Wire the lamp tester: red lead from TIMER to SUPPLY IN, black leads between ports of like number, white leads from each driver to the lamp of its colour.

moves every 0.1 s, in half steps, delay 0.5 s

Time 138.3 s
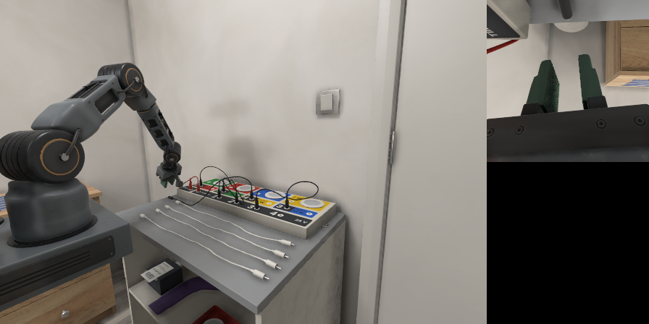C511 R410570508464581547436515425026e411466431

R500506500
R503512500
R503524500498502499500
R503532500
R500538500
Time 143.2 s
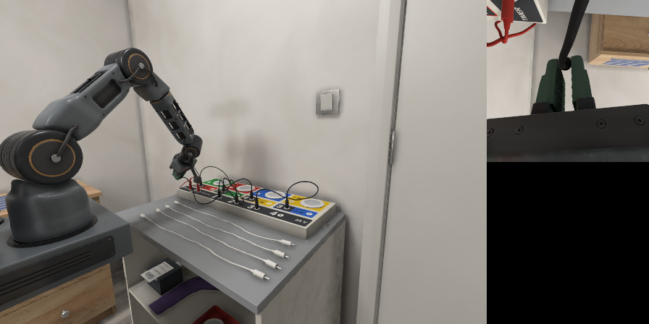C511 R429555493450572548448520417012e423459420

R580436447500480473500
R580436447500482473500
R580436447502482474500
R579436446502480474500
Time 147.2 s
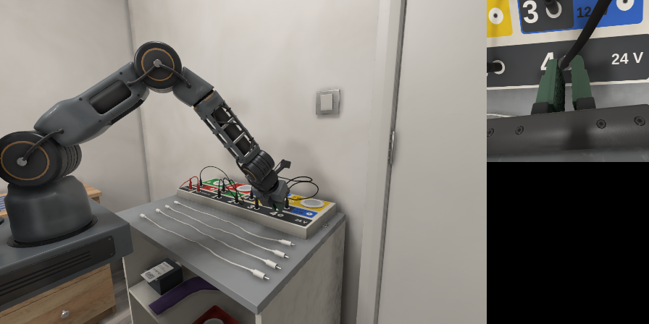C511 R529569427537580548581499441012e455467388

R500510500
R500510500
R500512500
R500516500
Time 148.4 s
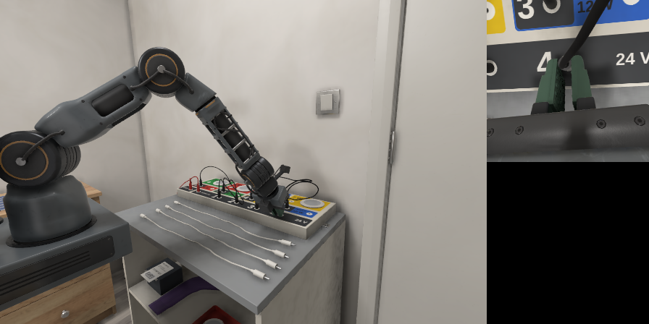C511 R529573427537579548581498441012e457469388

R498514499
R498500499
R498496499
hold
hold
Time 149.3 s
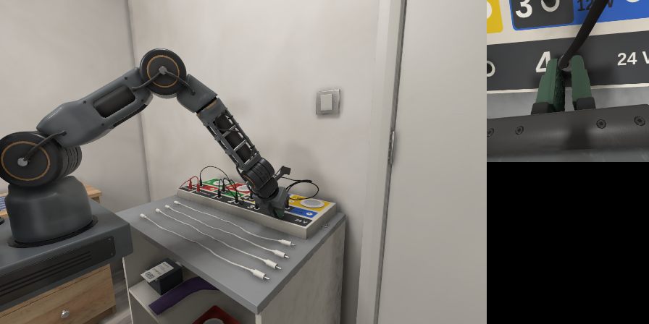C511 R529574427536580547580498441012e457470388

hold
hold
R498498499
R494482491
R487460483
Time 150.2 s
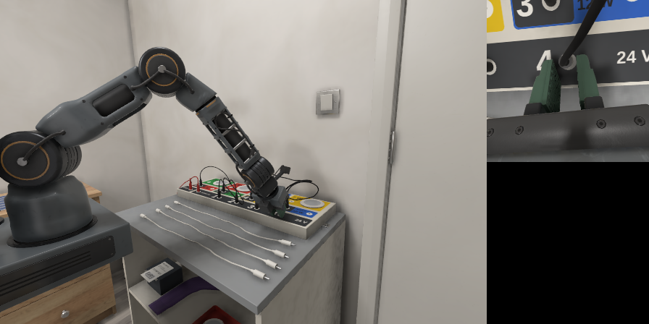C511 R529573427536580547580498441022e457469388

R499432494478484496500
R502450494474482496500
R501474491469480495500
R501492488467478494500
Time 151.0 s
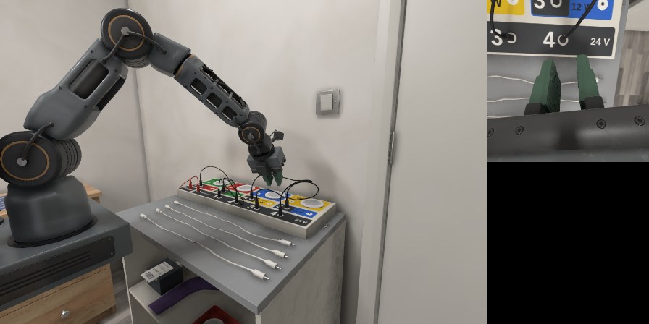C511 R525545421534587535587485453022e442452384

R503500482467478494500
R503500482467478494500
R503500482467478494500
R501500481467480494500
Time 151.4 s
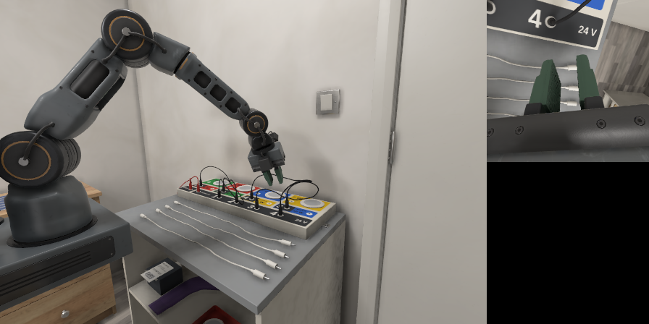C511 R526545417534592519592471473022e441452386

R501500481467480494500
R503500482467480494500
R503500482466478495500
R503500482467478494500
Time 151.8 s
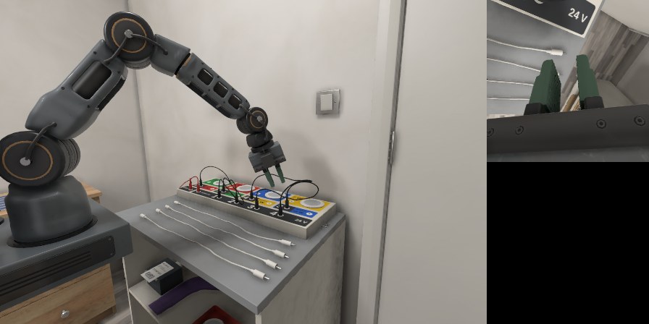C511 R526545414537593503593463495022e441452388

R503498482467480494500
R505498484467480494500
R505498484467478494500
R505498484467478494500
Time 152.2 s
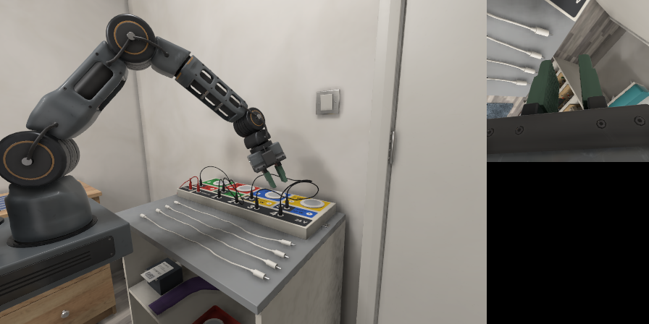C511 R527545410542590487590461518026e441452390

R503496485467480494500
R503496485467480494500
R503498485467478494500
R505498484467478494500
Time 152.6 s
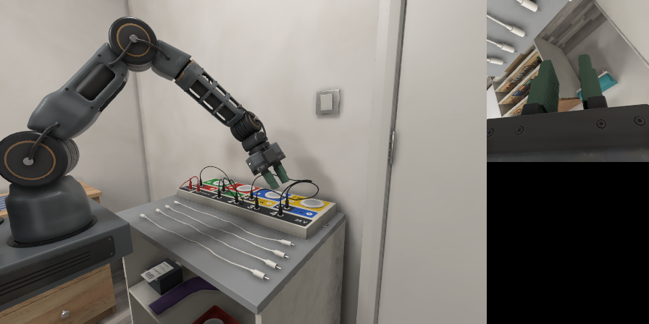C511 R528544406548583473584464541026e441453391

R503498485467480494500
R502504487467480494500
R503524490470480493500
R503550492470480493500
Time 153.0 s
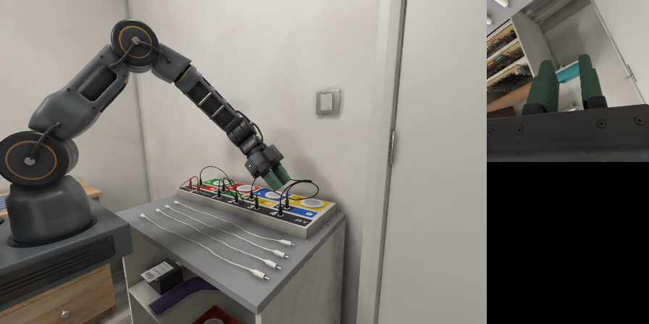C511 R528544403557573463574473561026e440453393

R504578495474484496500
R504600495480488498500
R502606497487492498500
R500600497494494498500
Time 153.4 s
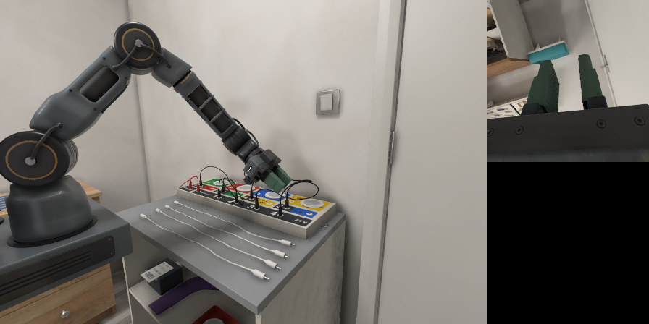C511 R529544400566561457563487577026e441454394

R498576499
R500550500
R500524500
hold
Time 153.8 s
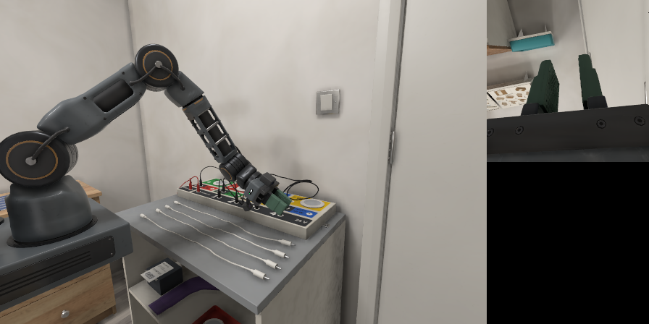C511 R530561399573551455554499584026e449464399

hold
hold
R500506503500500500496
R504512505
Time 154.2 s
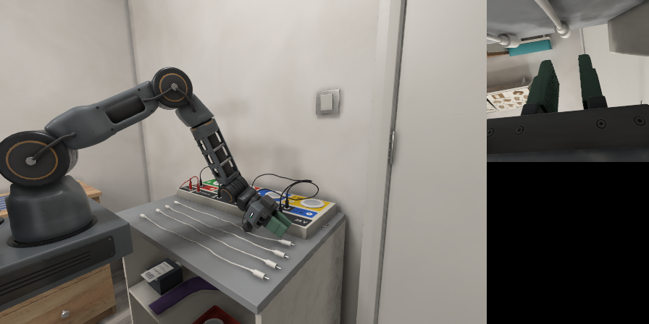C511 R530576399574550455552500585026e456476402

R504522505
R502528501
R500526500
R500518500498500499500
hold
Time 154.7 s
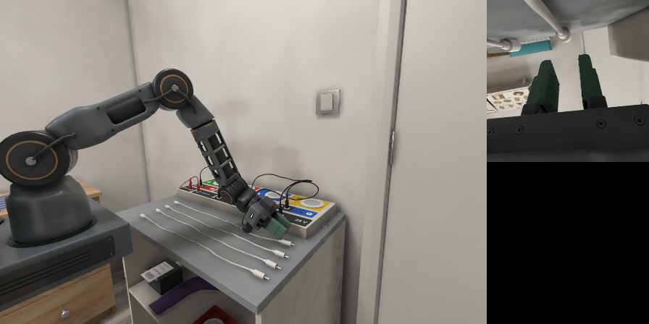C511 R530576399574550455552500585026e456477402

hold
hold
R500500500502500501478
hold
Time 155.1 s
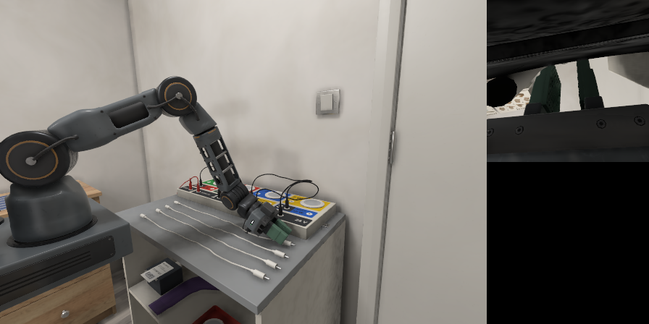C511 R530582399574550455552500585022e458482404

hold
hold
hold
hold
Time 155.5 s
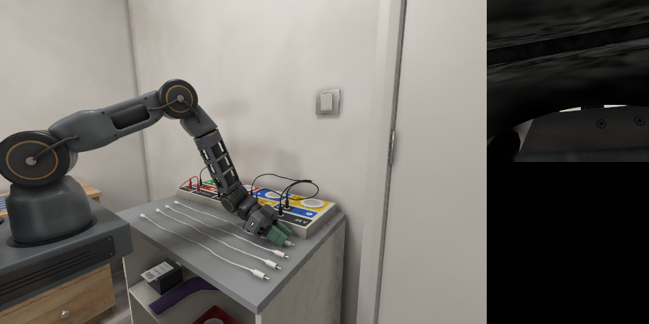C511 R530583399574549455552500585022e458483404

hold
hold
R499476502
R495450504
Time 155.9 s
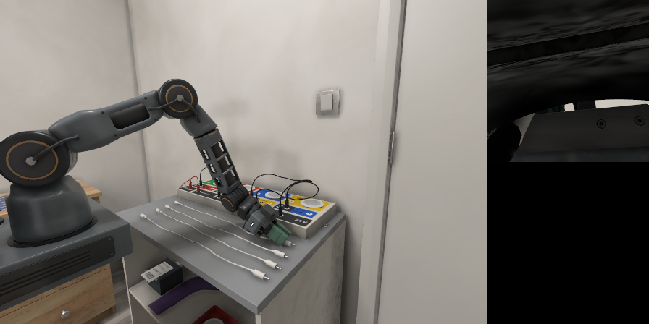C511 R530583399574550455552500585012e458482404

R493424507502502501500
R493414510503504502500
R493416513511506505500
R495428514517510510500
R499434519522514514500
R498434526528516515500
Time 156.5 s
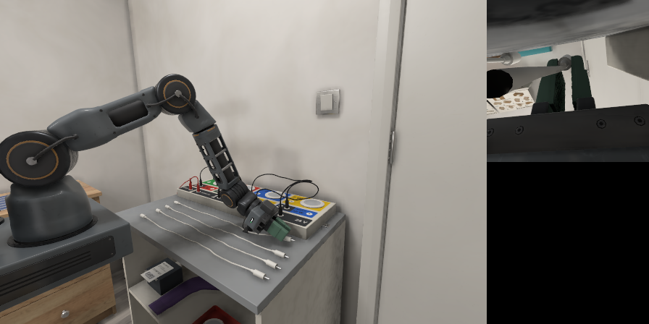C511 R530578400574550455552500585012e456478403

R497438532532516518500
R496444536532516518500
R497462542533516516500
R497478545533518516500
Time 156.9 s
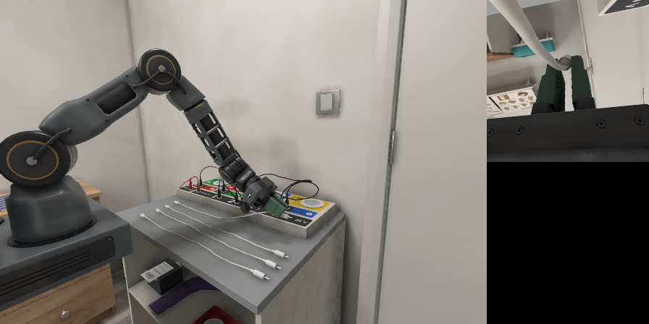C511 R528561402570556456556496583012e449465400

R497492545532518518500
R494502545532518518500
R494504545533516519500
R494502545533516519500
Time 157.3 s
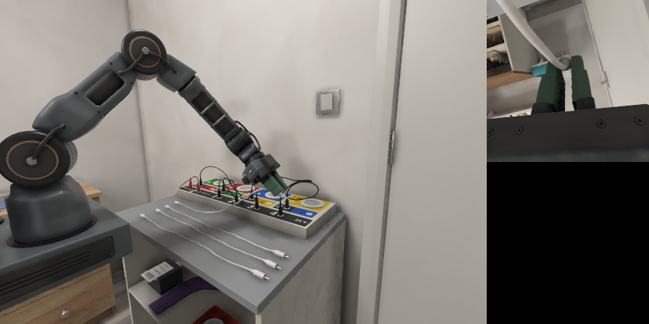C511 R528548408557573462566486574012e442457397

R497502545532518518500
R497504545532518518500
R496502546533516516500
R494502545533516516500
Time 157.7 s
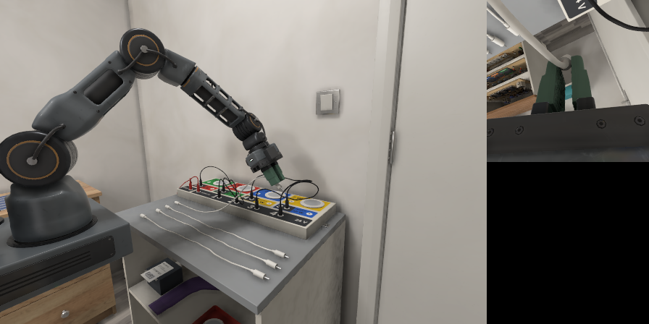C511 R527545418543586474577480560012e442457397

R496500546532518518500
R497500545532518518500
R496500546532516518500
R496498546534516517500
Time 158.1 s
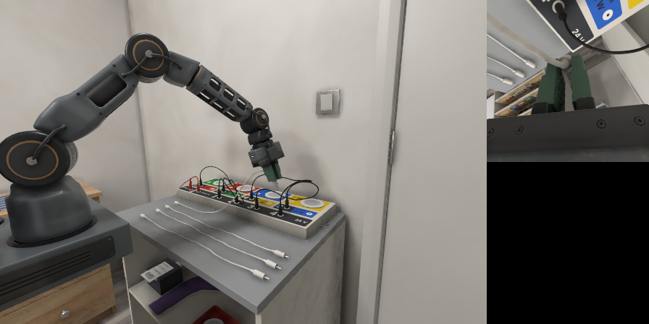C511 R526546428529595491587478545012e445459397

R497500545533518519500
R500498542532518518500
R497498538532516518500
R498500533533516516500
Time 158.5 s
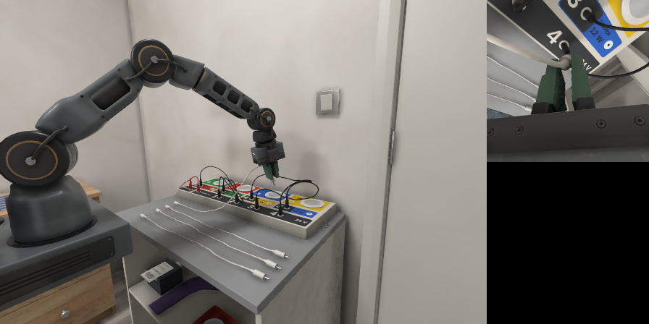C511 R525546437517598510594481529012e448462398

R498518526529516514500
R499544519523512512500
R499574512514508508500
R500592507508504506500
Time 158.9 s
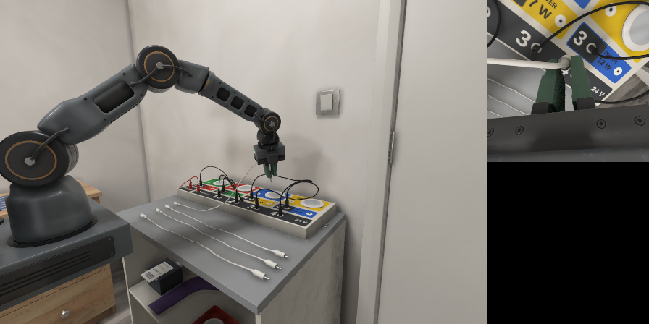C511 R525546447507595531599489513012e451466398

R500584503503502502500
R500560500
R500530500
hold
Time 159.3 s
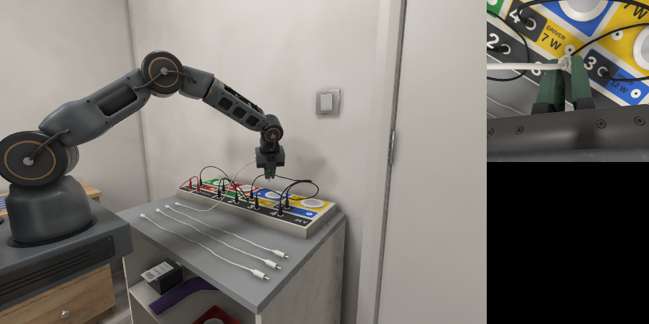C511 R524550453502587550600498501012e454469397

R500500500
hold
hold
hold
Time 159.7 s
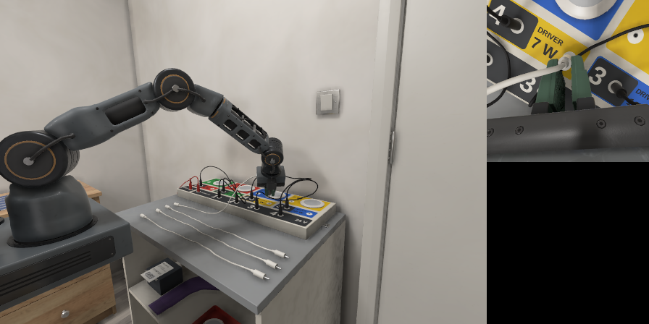C511 R524566454500585553600500498012e458478399

R500486500
R500472500
R500460497
R503460492
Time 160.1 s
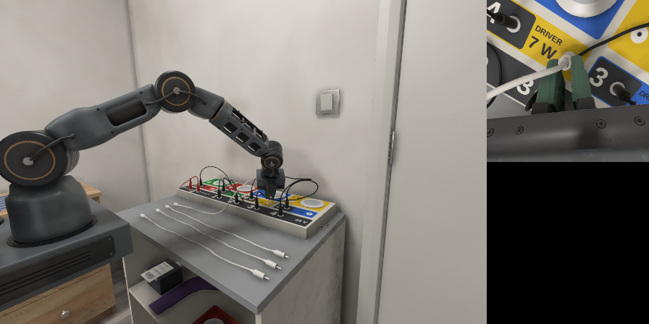C511 R524568454501585553600500498012e459479399

R508472481
R512488474
R510504475
R508516481
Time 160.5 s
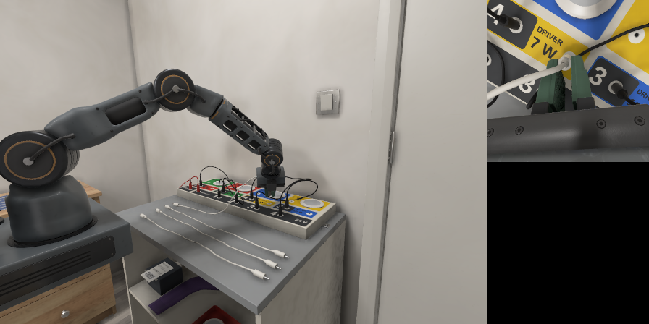C511 R524565454501585553600500498012e458477399

R505532489
R502542497
R500542500
R499534502
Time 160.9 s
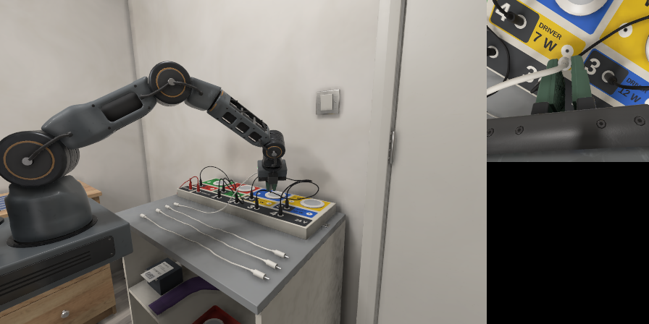C511 R525559450501585553600500498012e457474396

R498520506
R493508513
R490500520
R488498526
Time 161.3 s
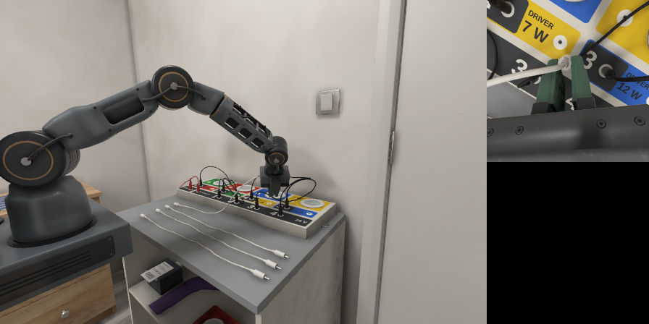C511 R527565448500585553600500499012e459477396

R489500522
R492500514
R497500508
hold
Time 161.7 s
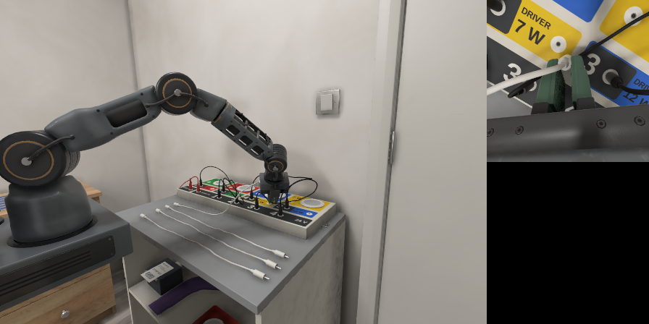C511 R526570449501585553600500498012e460480397

hold
hold
R500488500
R500476500
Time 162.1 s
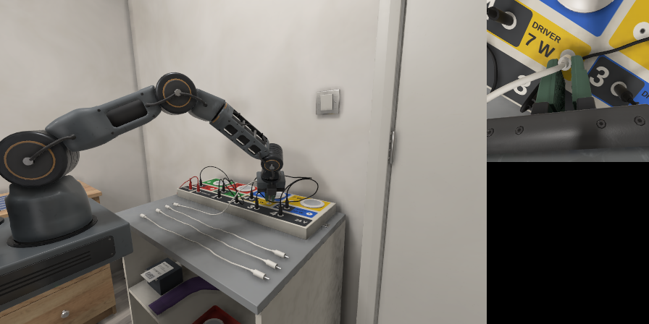C511 R524570453501585553600500498012e459480399

R498454499
R498438499
R500426500
R500424500
R504426498
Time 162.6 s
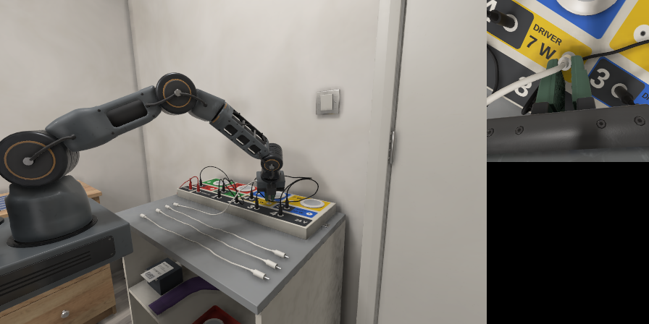C511 R524569454501585553600500498012e459480399

R509432491
R519450484
R525470479
R524488480
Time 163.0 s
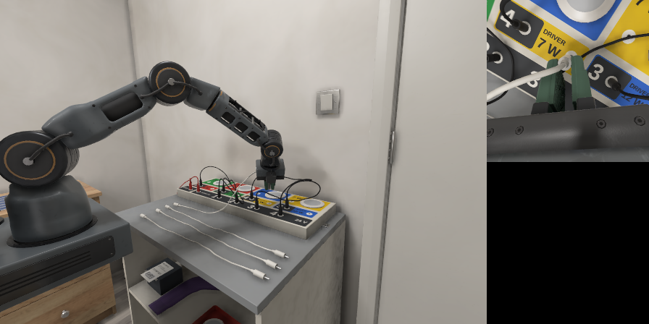C511 R524557454501585553600500498012e456473398

R516496485
R507500493
hold
hold
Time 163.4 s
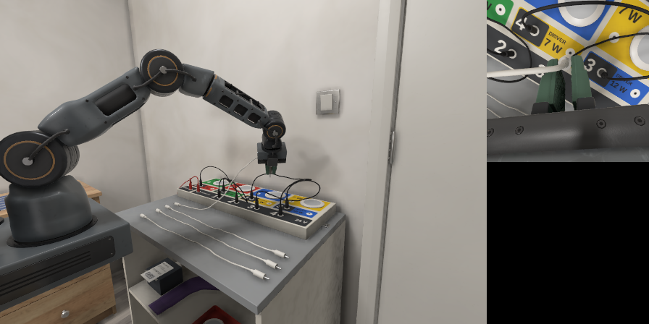C511 R526543452501585553600500498012e453468396

hold
R501506498
R502516494
R501530491
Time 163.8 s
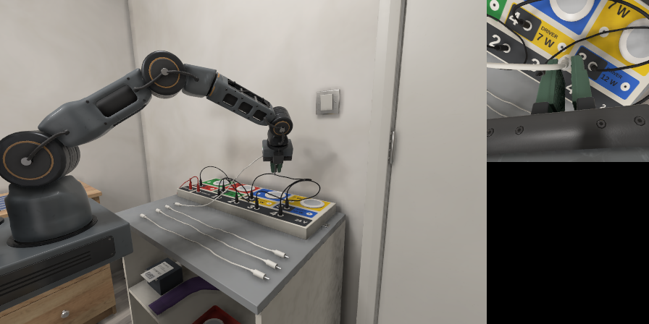C511 R529542449501585553600500498012e455469394

R501544488
R500556490
R501560496
R501562498
R500562500
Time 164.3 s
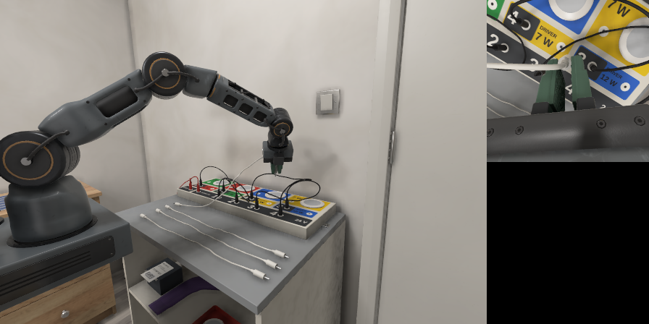C511 R530543448501585553600500498012e455470394

R500558500
R500552500
R500538500
R497526500
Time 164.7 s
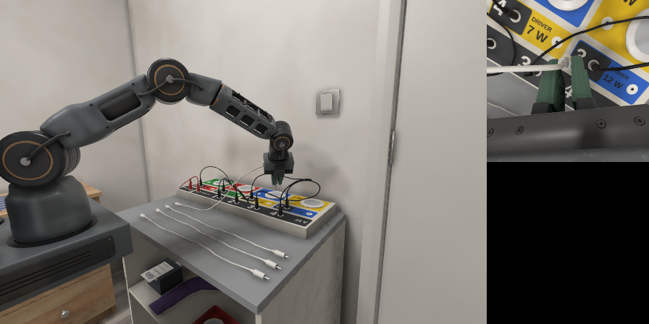C511 R530554447500585553600500498012e458474394

R494512505
R489504512
R487498518
R485498521
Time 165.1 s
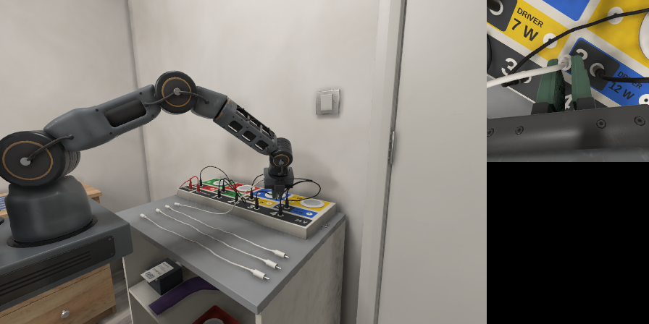C511 R530566447501585553600500498012e461481395

R481500523
R482500522
R487500515
R490500510
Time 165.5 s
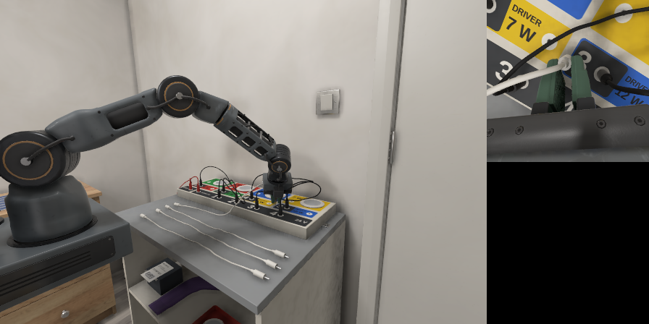C511 R529570448501585553600500498012e461482396

hold
hold
hold
hold
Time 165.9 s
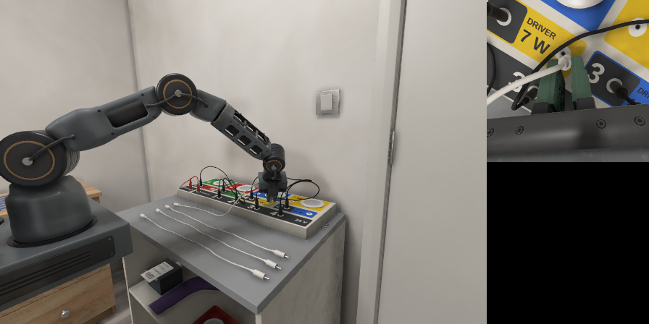C511 R525570452501585553600500498012e460480398

hold
R502500501
hold
R502506501
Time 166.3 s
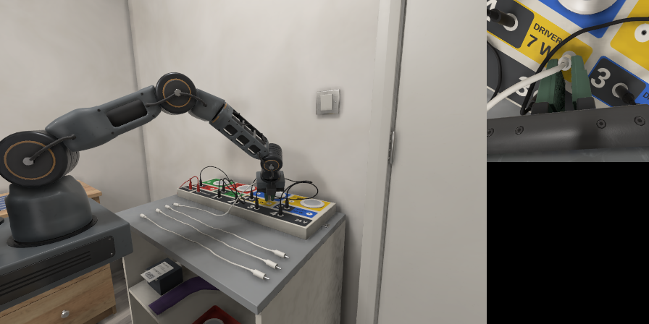C511 R524570454501585553600500498012e459480399

R500512500
R500518500
R500522500
R500528500
R500532500
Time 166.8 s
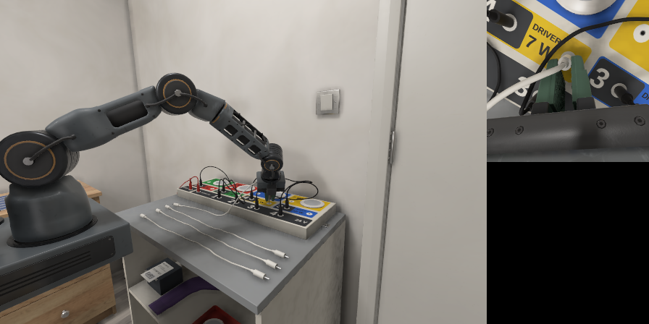C511 R524570454501585553600500498012e459480399

R500534500
R500536500
R500528500
R501526498
